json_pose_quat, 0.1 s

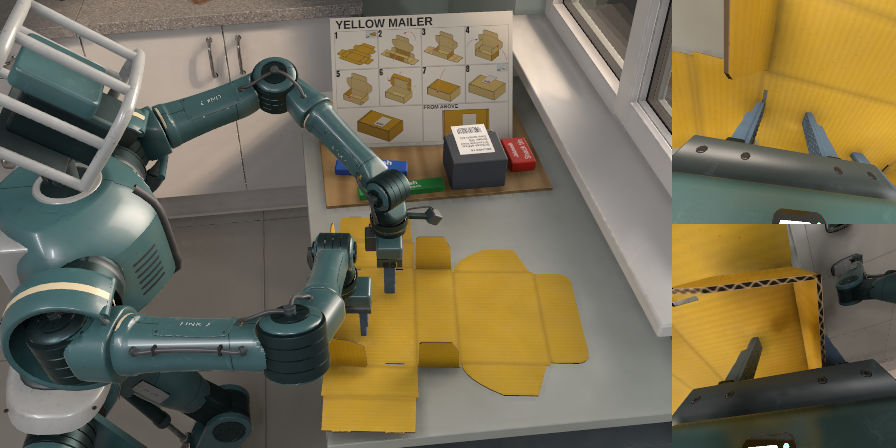R 420 1 15, 3 11 -99, -99 15 -1, 66. L 522 125 15, 1 0 -100, -12 -99 0, 55. Base. Camera 385 -947 1056, 3 77 -64, 100 -8 -5
{"right": {"position": [0.420, 0.001, 0.015], "rotation": [0.048, -0.653, 0.755, 0.033], "gripper": 0.066}, "left": {"position": [0.522, 0.125, 0.015], "rotation": [0.001, -0.998, 0.059, -0.003], "gripper": 0.055}, "base": [0.000, 0.000, 0.000]}

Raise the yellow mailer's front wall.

{"right": {"position": [0.423, -0.001, -0.002], "rotation": [0.039, -0.653, 0.755, 0.041]}, "left": {"position": [0.527, 0.126, 0.049], "rotation": [-0.001, -1.000, 0.000, 0.003], "gripper": 0.090}}
